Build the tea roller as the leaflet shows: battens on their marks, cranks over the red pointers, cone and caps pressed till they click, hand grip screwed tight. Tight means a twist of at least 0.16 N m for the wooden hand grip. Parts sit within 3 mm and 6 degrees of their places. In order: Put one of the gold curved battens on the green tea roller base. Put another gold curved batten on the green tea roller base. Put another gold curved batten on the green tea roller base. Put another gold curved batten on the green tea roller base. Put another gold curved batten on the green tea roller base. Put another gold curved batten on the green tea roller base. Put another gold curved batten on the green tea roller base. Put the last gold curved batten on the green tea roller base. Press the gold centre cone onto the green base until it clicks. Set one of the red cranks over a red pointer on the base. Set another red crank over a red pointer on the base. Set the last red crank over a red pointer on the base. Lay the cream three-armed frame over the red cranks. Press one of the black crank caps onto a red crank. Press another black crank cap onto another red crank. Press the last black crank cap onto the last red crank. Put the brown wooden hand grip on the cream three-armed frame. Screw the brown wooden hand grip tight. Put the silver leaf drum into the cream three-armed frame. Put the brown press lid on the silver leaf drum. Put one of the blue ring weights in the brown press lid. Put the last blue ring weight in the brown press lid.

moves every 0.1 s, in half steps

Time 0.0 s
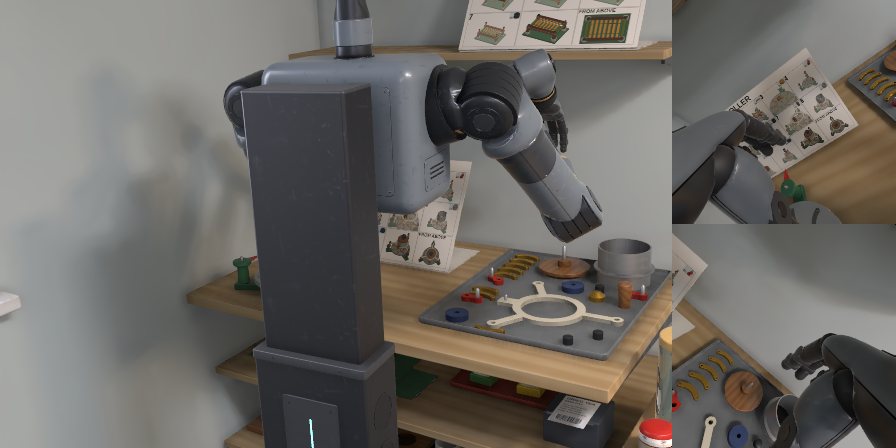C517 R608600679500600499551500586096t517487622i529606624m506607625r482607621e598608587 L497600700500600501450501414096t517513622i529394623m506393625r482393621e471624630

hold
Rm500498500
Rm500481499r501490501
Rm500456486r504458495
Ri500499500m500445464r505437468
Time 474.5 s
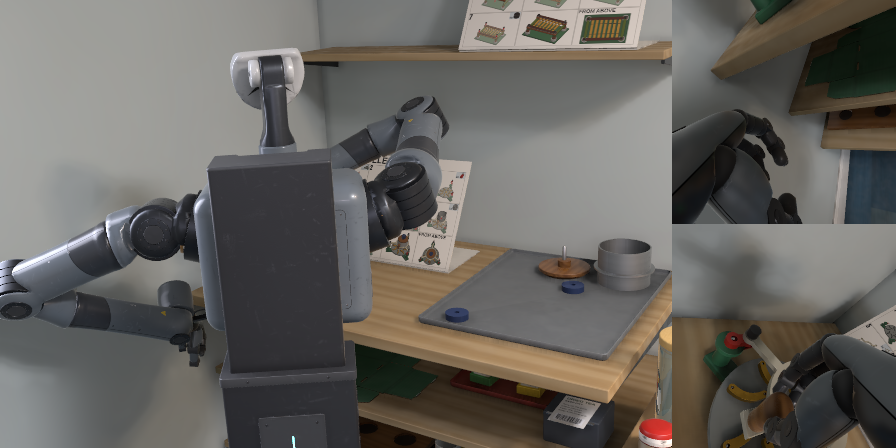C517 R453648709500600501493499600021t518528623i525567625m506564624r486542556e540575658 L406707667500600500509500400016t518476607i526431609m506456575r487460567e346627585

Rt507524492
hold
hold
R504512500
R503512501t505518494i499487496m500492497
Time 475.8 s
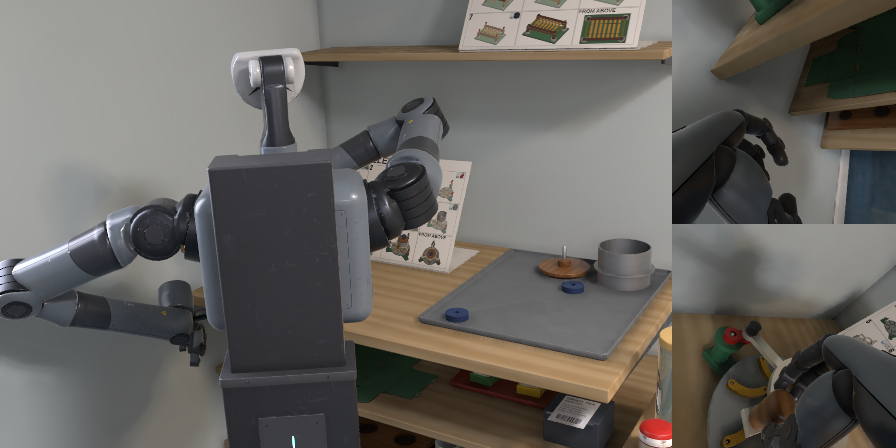C517 R454649709501600500495500600037t518520623i526574625m506572624r487542558e540576658 L406707667500600500509500400016t518476607i526431609m506456575r487460567e346626585

Rt499493500i501505499r500499505
Rt499498500m500503500r500499505
Rr500499505
R500498500
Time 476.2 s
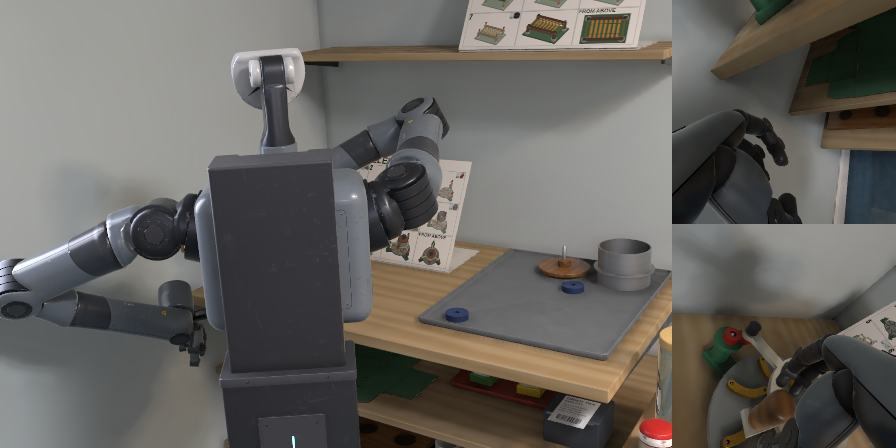C517 R454649709501600500495500600049t517513623i527579624m506579625r487540565e540576658 L406707667500600500509500400016t518476607i526431609m506456575r487460567e346626585

R500484500507500501500
R504470498514500502500
R518460500523500502500
R536458504533504499500
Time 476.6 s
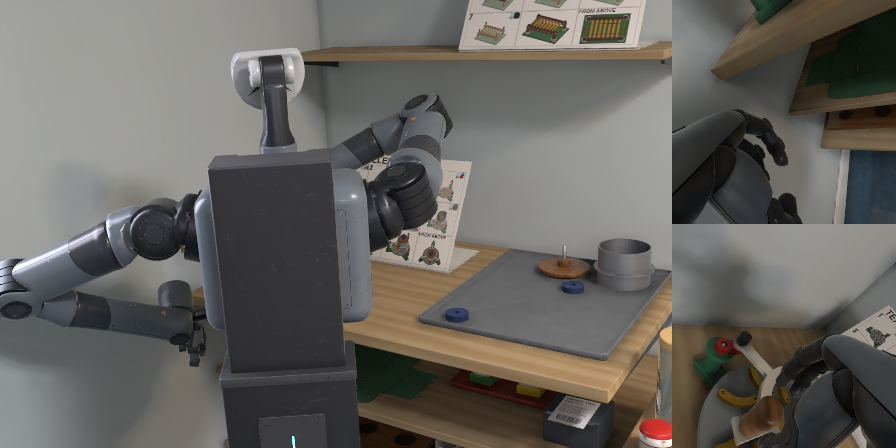C517 R455643709500599511495489599050t517514623i527579624m506579625r487540566e543574657 L406707667500600500509500400016t518476607i526431609m506456575r487460567e346626584

R564470510539510498500e542484481
R586482514541516497500t500503500i500498500m500497500e548494480
R598492515539522498500t500509500i499492500m500492500e549504482
R602498515535524498500t500502500i500498500m500498500
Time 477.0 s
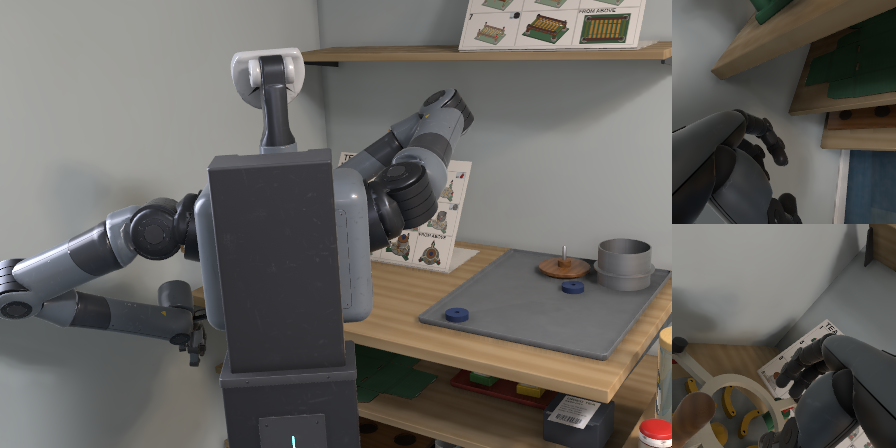C517 R473638713504592540505460591044t517516623i526577624m506576625r487540566e553572652 L406707667500600500509500400016t518476607i526431609m506456575r487460567e346626584

R602500515526526498500t501508499i500497500m500497499r500500499
R601502513520526499500t500501500i500499500m500498500r500500501e543510478
R601504513511526499500t500503500i500496500m500495500e543502474
R600502512502526499500t500502501i500496501r500500501e544502471
